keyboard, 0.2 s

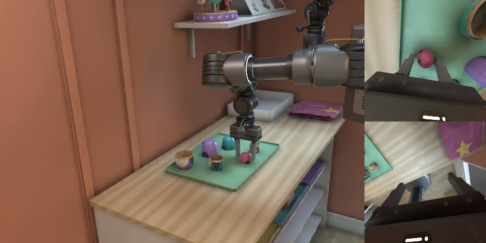R 552 311 1564, 0 100 0, 73 0 68, 110. L 212 600 1263, 0 100 0, -83 0 56, 54. Camera 633, -2 34 94, 100 5 0

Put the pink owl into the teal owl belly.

L> f2
